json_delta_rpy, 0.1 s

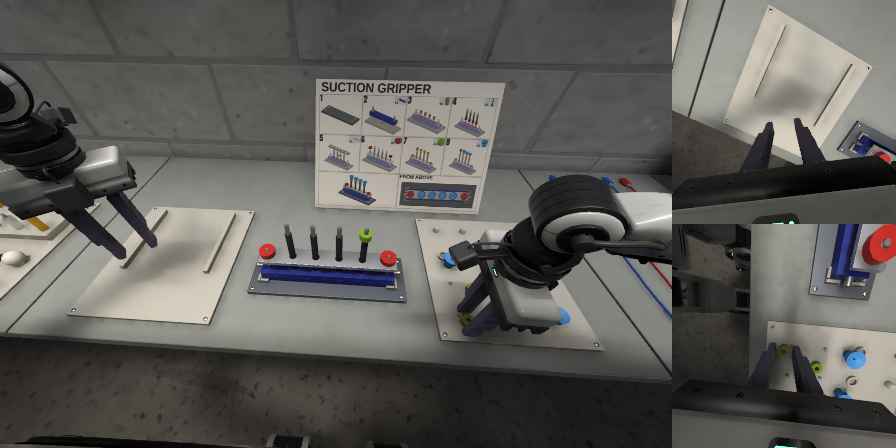R 332 -218 15, 0 -1 -100, 100 -6 0, 30. L 396 377 99, 0 0 -100, 57 -82 0, 38. Base. Head 3 47. Camera 149 5 444, 68 4 -74, 6 -100 0

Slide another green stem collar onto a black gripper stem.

{"right": {"rotation": {"roll": 0.2, "pitch": 0.1, "yaw": 0.0}, "grip": 0.00}}
